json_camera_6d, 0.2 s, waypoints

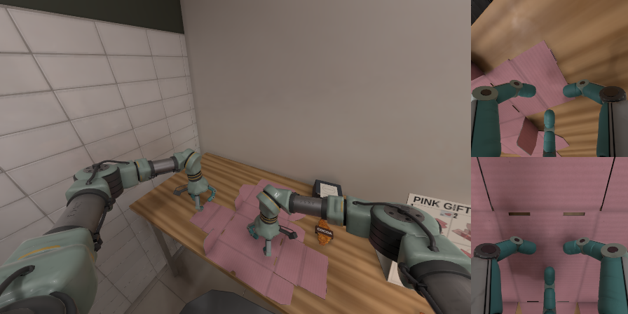R 112 333 615, 0 85 53, -86 27 -43, 46, tips 0 -31 133, 27 16 133, -27 16 133. L -151 220 736, 13 88 46, -86 -13 49, 46, tips 0 31 132, 27 -16 133, -27 -16 133. Base. Camera 1426, 0 -85 -53
{"right": {"position": [0.112, 0.333, 0.615], "rotation": [0.505, 0.457, -0.732, -0.863, 0.266, -0.429], "gripper": 0.046, "thumb": [0.000, -0.031, 0.133], "index": [0.027, 0.016, 0.133], "middle": [-0.027, 0.016, 0.133]}, "left": {"position": [-0.151, 0.220, 0.736], "rotation": [-0.493, 0.457, -0.741, -0.861, -0.134, 0.491], "gripper": 0.046, "thumb": [0.000, 0.031, 0.132], "index": [0.027, -0.016, 0.133], "middle": [-0.027, -0.016, 0.133]}, "base": [0.000, 0.000, 0.000]}

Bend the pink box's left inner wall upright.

{"right": {"position": [0.112, 0.333, 0.616], "rotation": [0.512, 0.455, -0.728, -0.859, 0.269, -0.436], "gripper": 0.047, "thumb": [0.000, -0.031, 0.133], "index": [0.027, 0.016, 0.133], "middle": [-0.027, 0.016, 0.133]}, "left": {"position": [-0.164, 0.237, 0.747], "rotation": [-0.493, 0.456, -0.741, -0.860, -0.131, 0.492], "gripper": 0.047, "thumb": [0.000, 0.033, 0.134], "index": [0.027, -0.016, 0.132], "middle": [-0.027, -0.016, 0.132]}, "base": [0.000, 0.000, 0.000]}
